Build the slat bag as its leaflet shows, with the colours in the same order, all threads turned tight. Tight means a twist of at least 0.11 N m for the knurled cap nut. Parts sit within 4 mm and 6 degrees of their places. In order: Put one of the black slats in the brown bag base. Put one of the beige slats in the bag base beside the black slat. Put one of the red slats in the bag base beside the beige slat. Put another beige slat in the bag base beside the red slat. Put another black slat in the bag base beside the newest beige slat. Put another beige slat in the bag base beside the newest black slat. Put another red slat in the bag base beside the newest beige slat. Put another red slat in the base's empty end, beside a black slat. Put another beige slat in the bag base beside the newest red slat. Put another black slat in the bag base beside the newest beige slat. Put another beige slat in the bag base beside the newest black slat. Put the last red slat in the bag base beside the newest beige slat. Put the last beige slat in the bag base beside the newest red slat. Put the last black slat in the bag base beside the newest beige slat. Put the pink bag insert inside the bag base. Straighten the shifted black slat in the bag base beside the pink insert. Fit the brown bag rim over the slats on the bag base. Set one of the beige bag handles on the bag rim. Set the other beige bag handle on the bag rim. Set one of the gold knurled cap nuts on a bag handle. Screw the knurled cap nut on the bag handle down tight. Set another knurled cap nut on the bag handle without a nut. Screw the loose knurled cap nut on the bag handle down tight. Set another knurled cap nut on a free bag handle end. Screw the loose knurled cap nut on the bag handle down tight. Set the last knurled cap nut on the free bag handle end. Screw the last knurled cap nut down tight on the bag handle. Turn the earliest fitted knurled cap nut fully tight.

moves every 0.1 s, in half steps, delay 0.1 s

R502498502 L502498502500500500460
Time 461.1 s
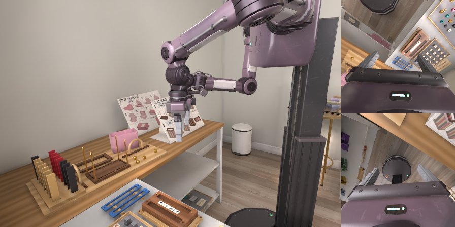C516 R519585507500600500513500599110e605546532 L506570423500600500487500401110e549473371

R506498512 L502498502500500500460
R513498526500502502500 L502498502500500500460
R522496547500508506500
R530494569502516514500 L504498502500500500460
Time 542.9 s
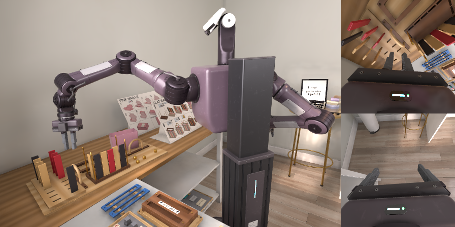C516 R654639576540573555581500441110e664580464 L383592454499599485600500490024e448505499

L454500502478554509500
L452502502478554511500
L452504502480552513500
L458512504486544511500
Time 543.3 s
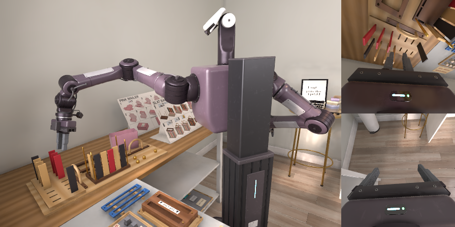C516 R654639576540573555581500441110e664580464 L372593454485595472587499451024e450514507

L470516503490532508500
L484516501494518506500
L496510500
hold
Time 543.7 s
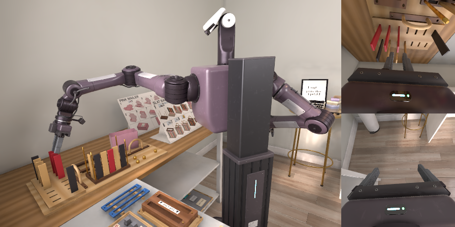C516 R654639576540573555581500441110e664580464 L365596455471591469572499430024e451521510

hold
hold
L502508498
L502520498
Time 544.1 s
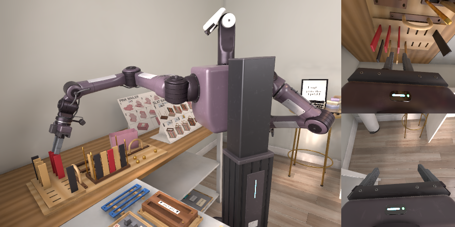C516 R654639576540573555581500441110e664580464 L365597455471591469572500430024e451522511

L502530498
L502532500
L502526500
L502516500
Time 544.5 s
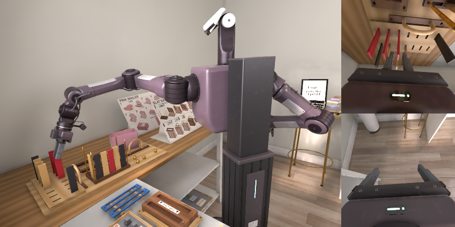C516 R654639576540573555581500441110e664580464 L365604455471591469572499430024e450525511

L502506498
hold
hold
L502498500500500500476
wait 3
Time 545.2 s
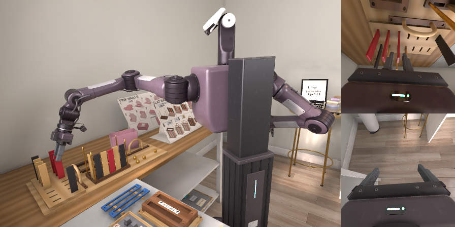C516 R654639576540573555581500441110e664580464 L365606455471591469572499430024e450526510

hold
hold
hold
hold
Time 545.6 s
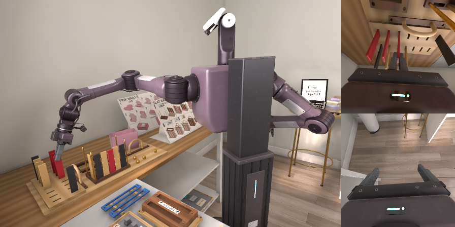C516 R654639576540573555581500441110e664580464 L365606455471591469572499430005e450526510

hold
hold
L502486498
L504470498500498500500
L504452498500488500500e504468498
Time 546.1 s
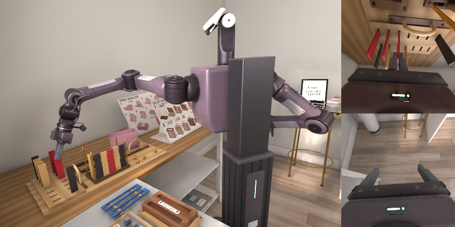C516 R654639576540573555581500441110e664580464 L365604455471591469572499430005e450526510

L506438498500476500500e502458492
L510432498500460500500e499454486
L514430495500448500500e497448478
L518430495500444500500e497444472
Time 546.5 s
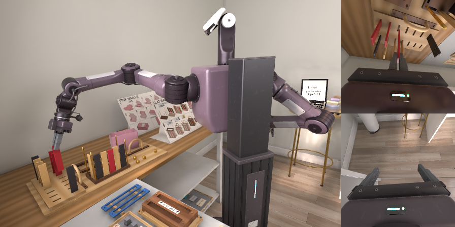C516 R654639576540573555581500441110e664580464 L366591455479591464586499449005e450518509

L522432495500444500500e497442466
L528434497500442500500
L534436499500444500500
L542442498500444500500
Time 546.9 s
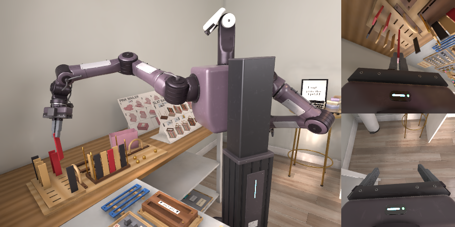C516 R654639576540573555581500441110e664580464 L371576455496591458599500490005e450505502

L550448500500442500500
L560456502500442500500
L568466503500444500500
L572478503500444500500
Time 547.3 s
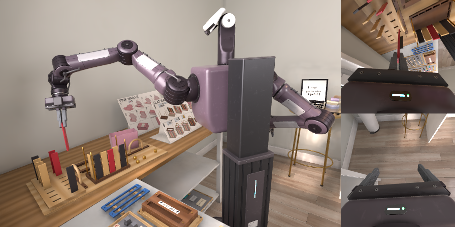C516 R654639576540573555581500441110e664580464 L382566455514591461595500533005e452493494

L572488503500444498500
L564500504500452498500
L550512502500462500500
L530534501500476500500
